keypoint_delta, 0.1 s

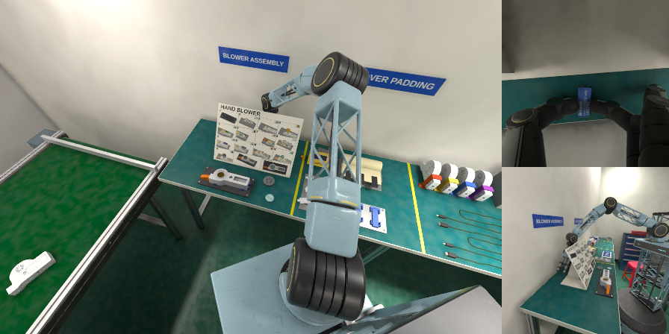R 94 884 926, -3 99 12, -91 -8 40, 15, tips 0 -22 158, 30 111 168, 0 16 160, -30 112 168. Camera 1715, 0 78 62, 100 0 0

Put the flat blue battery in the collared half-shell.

R500500500487500506513502494t500508497i500499500m500489494r500497502
